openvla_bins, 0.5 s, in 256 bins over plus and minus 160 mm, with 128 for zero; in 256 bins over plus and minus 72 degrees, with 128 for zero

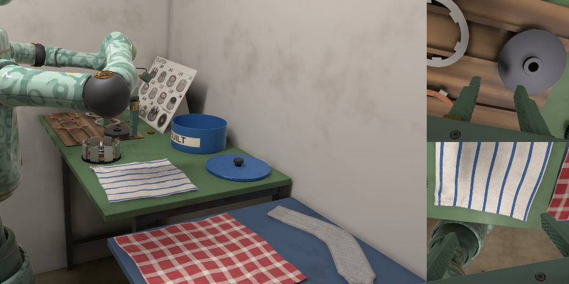R -261 -44 1166, -7 94 32, 77 26 -58, 110. L -423 -103 1661, -7 95 31, 52 30 -80, 45. Base. Camera 537, 7 -94 -32

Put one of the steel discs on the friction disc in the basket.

128 128 128 128 128 128 255 113 116 204 130 110 122 105 128 128 128
